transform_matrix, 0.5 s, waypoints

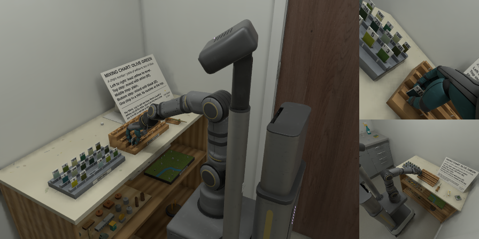R 486 -41 853, 16 -1 -99, 99 2 16, 16, tips 13 25 104, 18 54 105, 4 54 105. Base. Camera -280 794 1535, 47 -75 -46, -86 -51 -3
matrix: -0.018 0.987 0.162 0.486 1.000 0.020 -0.008 -0.041 -0.011 0.161 -0.987 0.853; gripper: 0.016; thumb: 0.013 0.025 0.104; index: 0.018 0.054 0.105; middle: 0.004 0.054 0.105
base: 0.000 0.000 0.000

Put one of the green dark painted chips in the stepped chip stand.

matrix: -0.018 0.987 0.162 0.490 1.000 0.020 -0.008 -0.030 -0.011 0.161 -0.987 0.910; gripper: 0.017; thumb: 0.013 0.024 0.104
base: 0.000 0.001 0.000
